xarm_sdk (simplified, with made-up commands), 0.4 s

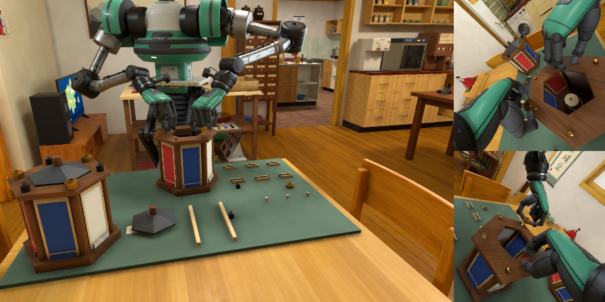R 362 124 212, 14 21 -97, 55 79 25, 13, tips 15 34 124, 24 62 125, 6 62 125, -10 40 66, -21 39 60. L 403 257 213, 1 0 -100, -82 57 -1, 11, tips 17 -28 107, 18 -64 108, 7 -45 63, -10 -43 56, -22 -42 51. Base. Camera 1255 513 468, -92 -20 -34, -21 98 0
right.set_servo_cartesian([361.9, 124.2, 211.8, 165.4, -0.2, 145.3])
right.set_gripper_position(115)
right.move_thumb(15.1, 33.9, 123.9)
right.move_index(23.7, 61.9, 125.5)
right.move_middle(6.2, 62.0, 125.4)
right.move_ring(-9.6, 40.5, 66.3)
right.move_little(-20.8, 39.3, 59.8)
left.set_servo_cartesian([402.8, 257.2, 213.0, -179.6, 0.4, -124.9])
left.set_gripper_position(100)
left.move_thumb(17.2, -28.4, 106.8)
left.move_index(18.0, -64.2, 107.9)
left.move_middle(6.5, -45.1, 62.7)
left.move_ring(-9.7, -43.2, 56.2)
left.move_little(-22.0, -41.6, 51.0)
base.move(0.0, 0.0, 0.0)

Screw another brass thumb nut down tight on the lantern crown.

right.set_servo_cartesian([362.8, 123.6, 202.5, 165.6, -0.2, 145.1])
right.set_gripper_position(212)
right.move_thumb(15.1, 22.7, 126.0)
right.move_index(23.8, 62.0, 125.5)
right.move_middle(6.2, 62.1, 125.4)
right.move_ring(-9.7, 40.6, 66.2)
right.move_little(-21.3, 38.8, 59.6)
left.set_servo_cartesian([404.9, 258.1, 212.7, -179.6, 0.3, -124.9])
left.set_gripper_position(0)
left.move_thumb(16.8, -36.5, 103.5)
left.move_index(19.9, -53.3, 102.0)
left.move_middle(6.5, -45.2, 63.4)
left.move_ring(-9.7, -42.5, 56.8)
left.move_little(-21.7, -41.6, 50.9)
base.move(0.0, -0.2, 0.0)
